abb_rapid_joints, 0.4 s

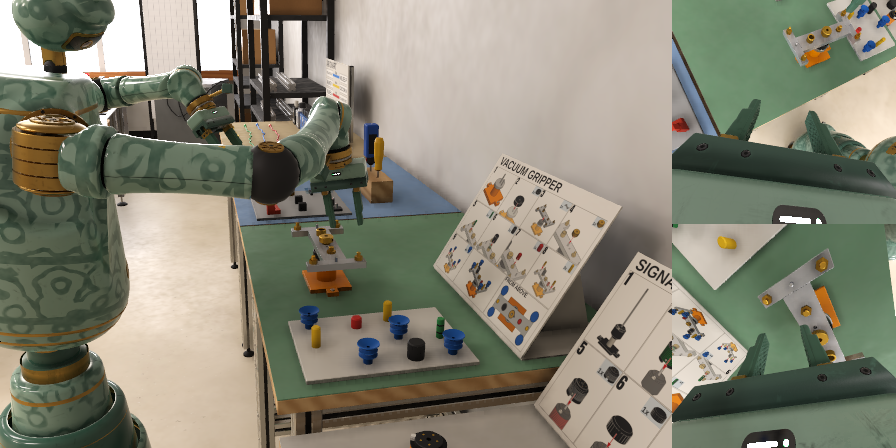R joints 90 20 -77 79 110 -114 31, 583 -93 162, 17 0 -98, -88 45 -16, 45. L joints 79 85 -62 134 -106 69 -15, 425 258 238, 44 -46 -77, -72 -70 1, 64. Torso joints 321. Base. Camera 151 -1218 555, 32 89 -32, 94 -34 0
T_ROB_R: MoveAbsJ [90.4,19.6,-77.4,78.9,110.3,-114.0,31.5], vmax, fine, tool0;
T_ROB_R: g_MoveTo 45.0;
T_ROB_L: MoveAbsJ [78.7,84.6,-61.7,133.7,-105.6,68.8,-15.2], vmax, fine, tool0;
T_ROB_L: g_MoveTo 63.8;
Set_torso [321.4];
Set_base [0.0,0.0,0.0];

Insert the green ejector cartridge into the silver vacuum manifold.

T_ROB_R: MoveAbsJ [83.7,29.7,-72.3,87.4,95.1,-109.3,-8.0], vmax, fine, tool0;
T_ROB_L: MoveAbsJ [78.7,84.6,-61.7,133.7,-105.7,68.9,-15.1], vmax, fine, tool0;
Set_base [0.0,-0.1,0.0];
